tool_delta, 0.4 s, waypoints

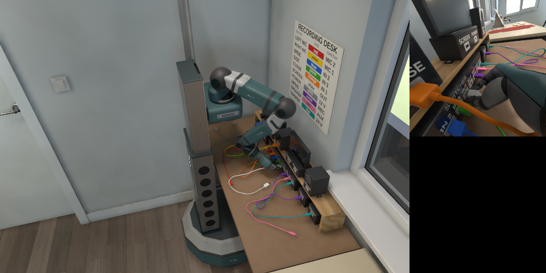R 294 1175 1241, 76 63 17, 17 6 -98, 5, tips 14 33 124, 16 61 125, 6 45 62. Base. Camera 1219, -5 60 80, 100 9 0

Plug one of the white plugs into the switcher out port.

R509497510503518522495t505528488i506470486m500500500 B500500500
